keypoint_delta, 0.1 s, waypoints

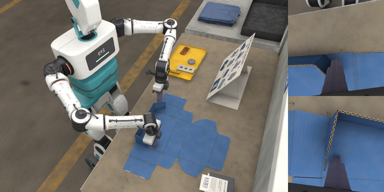R -22 1172 740, 7 99 16, 40 -17 90, 0. L 12 1146 1003, -8 98 -15, 40 17 90, 0. Base. Camera 1187, -5 73 68, 100 7 0

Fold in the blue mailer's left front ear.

R500509501496501496499500505 L503506459506500502502499494 B500500500
